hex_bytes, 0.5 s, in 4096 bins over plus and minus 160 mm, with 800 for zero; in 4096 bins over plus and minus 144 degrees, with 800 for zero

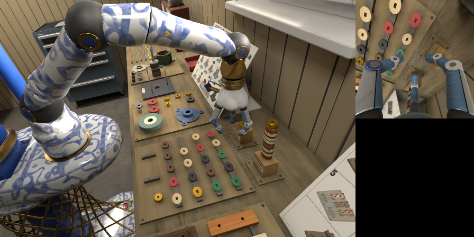R 108 447 503, -2 100 -1, 97 2 22, 53, tips 0 -35 147, 30 17 147, -30 17 147. Base. Camera 532, -9 61 79, 99 14 0

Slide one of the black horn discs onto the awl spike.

494678A557F38088079AC800800800800800800800800800800800800
